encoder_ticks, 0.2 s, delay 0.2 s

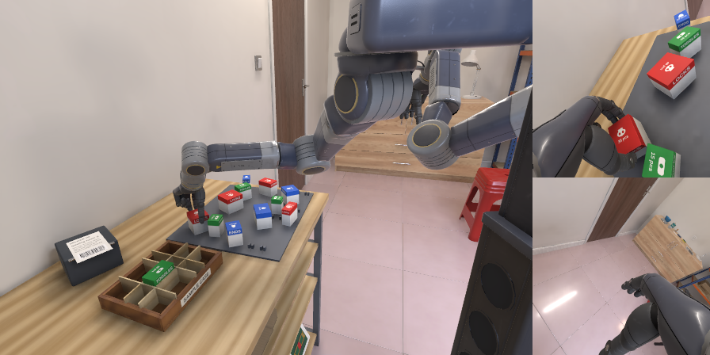R joints -54 64 46 97 -49 -97 -16, 533 -64 1058, 0 0 -100, 100 0 0, 96, tips 15 -12 123, 21 106 124, 4 106 125, -13 107 122, -28 104 102. L joints 23 53 81 83 -17 -80 -72, 335 623 837, 0 0 -100, -84 -54 0, 53, tips 15 -13 124, 24 -81 125, 6 -81 125, -10 -40 63, -21 -39 57. Torso joints 581. Base. Camera -450 377 1259, 93 4 -37, 2 -100 -5
1428,2777,2574,3155,1492,945,1871,96,15,-12,123,21,106,124,4,106,125,-13,107,122,-28,104,102,2309,2652,2971,2993,1853,1135,1230,53,15,-13,124,24,-81,125,6,-81,125,-10,-40,63,-21,-39,57,581,0,0,2048

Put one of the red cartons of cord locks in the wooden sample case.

1428,2777,2574,3155,1492,945,1871,96,15,-12,123,21,106,124,4,106,125,-13,107,122,-28,104,102,2305,2668,2958,3019,1832,1117,1256,38,16,-22,124,23,-76,125,6,-77,124,-10,-40,59,-21,-40,54,581,0,0,2048
